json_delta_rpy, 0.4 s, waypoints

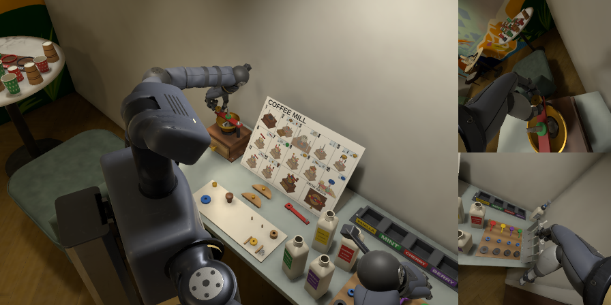R 441 -329 1140, 0 0 -100, 100 0 0, 96, tips 15 -12 123, 21 106 124, 4 106 125, -13 107 122, -28 104 102. L 439 634 969, 1 0 -100, 60 -80 0, 22, tips 15 -28 124, 24 -65 125, 6 -65 125, -10 -40 66, -22 -39 60. Base. Camera -23 -544 1939, 28 66 -70, 91 -41 -1

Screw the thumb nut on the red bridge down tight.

{"right": {"position": {"x": -0.3, "y": 0.1, "z": 0.1}}, "left": {"position": {"x": -1.5, "y": -0.4, "z": -0.4}, "rotation": {"roll": -0.1, "pitch": 0.1, "yaw": -37.2}, "grip": 0.03, "thumb": {"thumb_x": 2.1, "thumb_y": -24.2, "thumb_z": -8.3}, "index": {"index_x": -2.0, "index_y": 11.6, "index_z": -3.9}, "middle": {"middle_x": 0.0, "middle_y": 10.1, "middle_z": -4.4}, "ring": {"ring_x": 0.0, "ring_y": 0.0, "ring_z": -3.0}, "little": {"little_x": 1.0, "little_y": 0.0, "little_z": -3.0}}}
